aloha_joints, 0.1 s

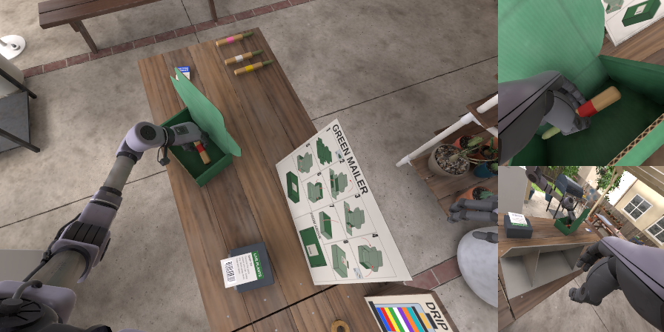R joints 2 74 91 -64 78 109, 407 -399 322, 2 14 -99, 35 93 14, 43, tips 15 18 124, 23 76 125, 5 76 125, -11 40 66, -27 38 59. L joints 9 29 70 -108 57 111, 515 306 45, 13 -12 -99, -73 67 -17, 21, tips 14 -28 124, 22 -64 125, 5 -64 125, -12 -43 56, -28 -40 50. Torso joints 684. Base. Camera 213 17 811, 34 11 -93, 31 -95 0
[0.154, 0.500, 1.214, -1.878, 0.988, 1.933, 0.22, 0.014, -0.028, 0.124, 0.022, -0.064, 0.125, 0.005, -0.064, 0.125, -0.012, -0.043, 0.056, -0.028, -0.040, 0.050, 0.043, 1.285, 1.597, -1.110, 1.362, 1.906, 0.45, 0.015, 0.018, 0.124, 0.023, 0.076, 0.125, 0.005, 0.076, 0.125, -0.011, 0.040, 0.066, -0.027, 0.038, 0.059, 0.684, 0.000, 0.000, 0.000]

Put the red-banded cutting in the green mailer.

[0.161, 0.472, 1.143, -1.865, 0.959, 1.860, 0.07, 0.016, -0.039, 0.122, 0.021, -0.057, 0.124, 0.005, -0.059, 0.123, -0.012, -0.042, 0.056, -0.027, -0.039, 0.051, 0.043, 1.284, 1.597, -1.111, 1.362, 1.906, 0.45, 0.015, 0.018, 0.124, 0.023, 0.075, 0.125, 0.005, 0.076, 0.125, -0.011, 0.040, 0.066, -0.027, 0.038, 0.059, 0.684, 0.000, 0.000, 0.000]
